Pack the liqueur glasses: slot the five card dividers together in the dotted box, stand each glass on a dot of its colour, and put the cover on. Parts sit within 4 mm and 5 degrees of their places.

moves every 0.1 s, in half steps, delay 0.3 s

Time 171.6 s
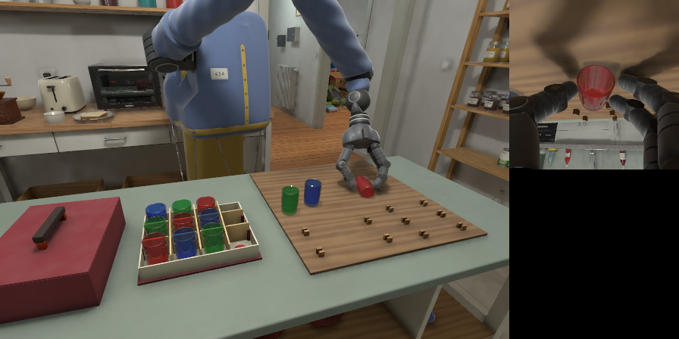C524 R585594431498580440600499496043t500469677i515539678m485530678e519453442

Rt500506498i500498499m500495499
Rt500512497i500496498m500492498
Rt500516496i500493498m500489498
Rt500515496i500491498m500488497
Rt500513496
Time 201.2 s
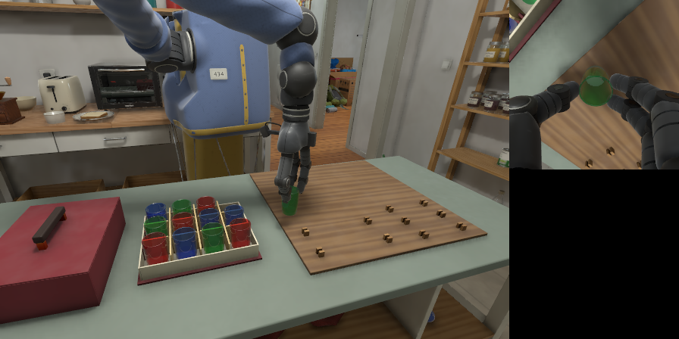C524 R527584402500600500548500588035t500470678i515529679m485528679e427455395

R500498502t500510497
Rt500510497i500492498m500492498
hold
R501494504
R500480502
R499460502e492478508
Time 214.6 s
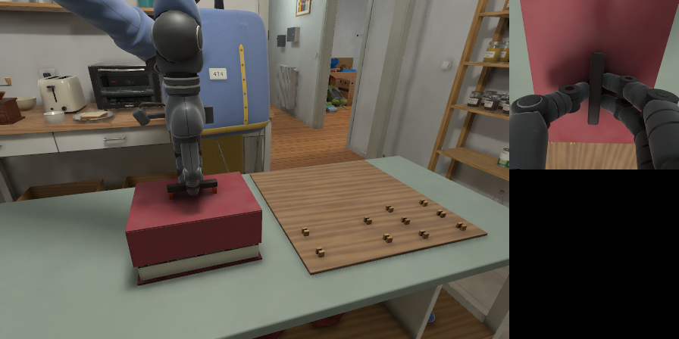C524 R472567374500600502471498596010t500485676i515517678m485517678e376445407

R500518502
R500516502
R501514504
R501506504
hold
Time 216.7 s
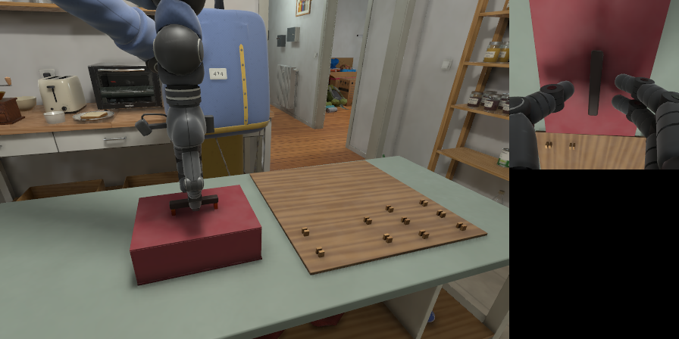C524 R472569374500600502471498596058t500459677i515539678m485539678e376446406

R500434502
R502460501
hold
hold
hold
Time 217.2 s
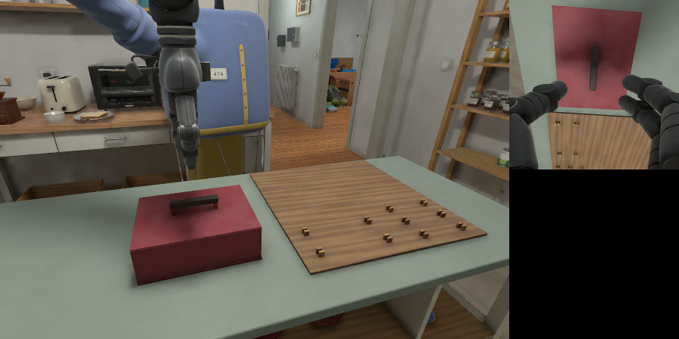C524 R472547374500600502471499596070t500453677i515545678m485545678e374435413

R501496504
hold
hold
hold
hold
hold
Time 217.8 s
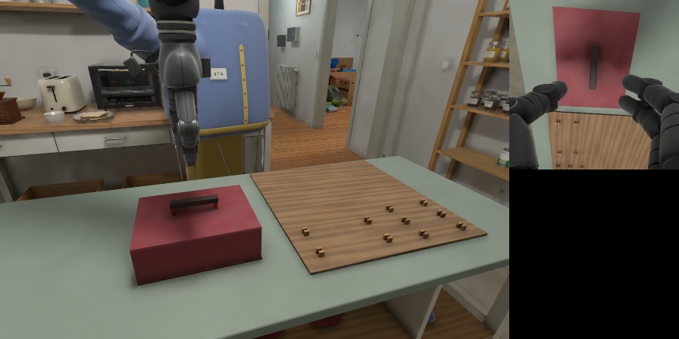C524 R472546374500600502471498596070t500453677i515545678m485545678e374434414

hold
hold
hold
hold
hold
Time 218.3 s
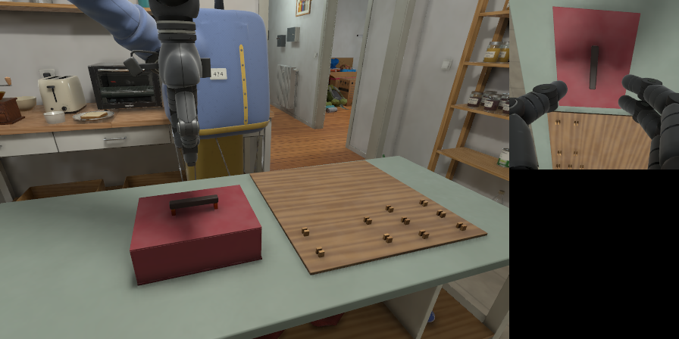C524 R472546374500600502471498596070t500453677i515545678m485545678e374434414

hold
hold
hold
hold
hold
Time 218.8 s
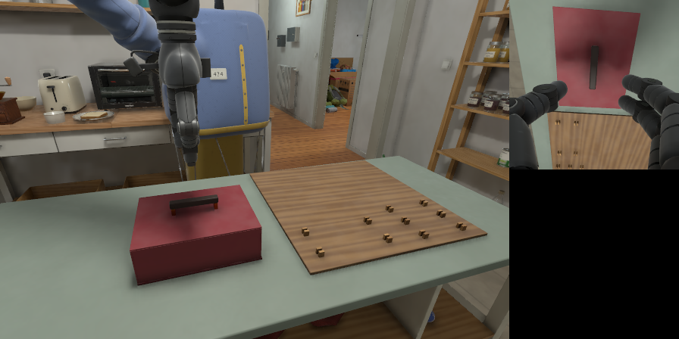C524 R472546374500600502471498596070t500453677i515545678m485545678e374434414

done
